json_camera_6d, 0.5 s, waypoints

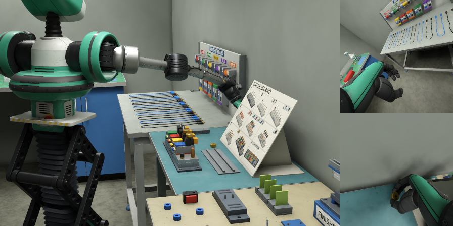R 360 69 1935, 2 97 25, 83 12 -54, 17, tips 15 31 124, 24 62 125, 5 63 125, -10 40 63, -21 39 57. L -601 -201 2153, 2 97 26, -65 21 -73, 30, tips 15 -25 124, 24 -69 125, 6 -70 125, -10 -41 66, -21 -39 59. Base. Camera 582, -2 -97 -25
{"right": {"position": [0.360, 0.069, 1.935], "rotation": [0.557, -0.216, 0.802, 0.830, 0.122, -0.544], "gripper": 0.017, "thumb": [0.015, 0.031, 0.124], "index": [0.024, 0.062, 0.125], "middle": [0.005, 0.063, 0.125], "ring": [-0.010, 0.040, 0.063], "little": [-0.021, 0.039, 0.057]}, "left": {"position": [-0.601, -0.201, 2.153], "rotation": [0.757, 0.155, -0.634, -0.653, 0.205, -0.729], "gripper": 0.030, "thumb": [0.015, -0.025, 0.124], "index": [0.024, -0.069, 0.125], "middle": [0.006, -0.070, 0.125], "ring": [-0.010, -0.041, 0.066], "little": [-0.021, -0.039, 0.059]}, "base": [0.000, 0.000, 0.000]}

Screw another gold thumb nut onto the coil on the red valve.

{"right": {"position": [0.293, 0.008, 1.930], "rotation": [0.227, -0.243, 0.943, 0.974, 0.038, -0.225], "gripper": 0.002, "thumb": [0.017, 0.050, 0.118], "index": [0.022, 0.052, 0.122], "middle": [0.005, 0.054, 0.121], "ring": [-0.010, 0.041, 0.057], "little": [-0.021, 0.041, 0.053]}, "left": {"position": [-0.601, -0.201, 2.153], "rotation": [0.757, 0.155, -0.634, -0.653, 0.206, -0.729], "gripper": 0.030, "thumb": [0.015, -0.024, 0.125], "index": [0.024, -0.069, 0.125], "middle": [0.006, -0.070, 0.125], "ring": [-0.010, -0.041, 0.066], "little": [-0.021, -0.039, 0.060]}, "base": [0.000, 0.000, 0.000]}
